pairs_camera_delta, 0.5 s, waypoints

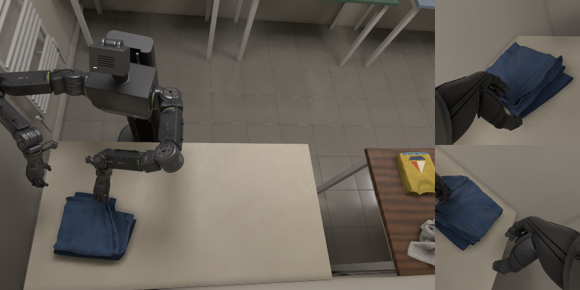R -709 133 1226, -7 41 91, -2 91 -41, 52, tips 13 7 105, 17 72 106, 4 72 105, -11 72 102, -23 74 91. L -519 208 1320, -18 40 90, 17 -89 43, 53, tips 12 -6 104, 17 -72 105, 3 -72 105, -11 -73 102, -23 -74 92. Base. Camera 1445, 12 -40 -91

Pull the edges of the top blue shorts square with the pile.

R: position x=+1 y=+0 z=+0 grip=+1 thumb thumb_x=+0 thumb_y=+0 thumb_z=+0 index index_x=+0 index_y=+0 index_z=+0 middle middle_x=+0 middle_y=+0 middle_z=+0 little little_x=+0 little_y=+0 little_z=+0 | L: position x=+152 y=-9 z=-44 rotation rx=+0.2 ry=+1.0 rz=+1.5 grip=+1 thumb thumb_x=+0 thumb_y=+0 thumb_z=+0 index index_x=+0 index_y=+0 index_z=+0 middle middle_x=+0 middle_y=+0 middle_z=+0 ring ring_x=+0 ring_y=+0 ring_z=+0 little little_x=+0 little_y=+0 little_z=+0 | base forward=+0 left=+0 turn_left=+0.0
